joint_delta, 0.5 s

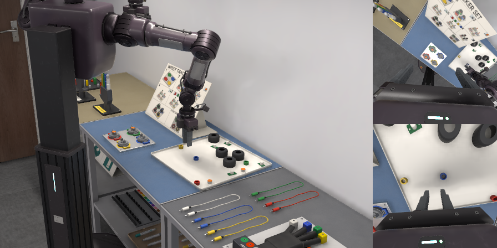R joints 49 84 -99 113 -44 -21 -32, 269 -380 84, 0 0 -100, -61 -79 0, 29. L joints 152 -4 -131 95 -36 58 -164, 439 -49 501, 0 0 -100, 0 -100 0, 110. Torso joints 857. Base. Camera -1491 -1171 971, 84 38 -38, 41 -91 0

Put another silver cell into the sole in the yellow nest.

R425653447478656594647500 L499500499499500500499500 B500500500
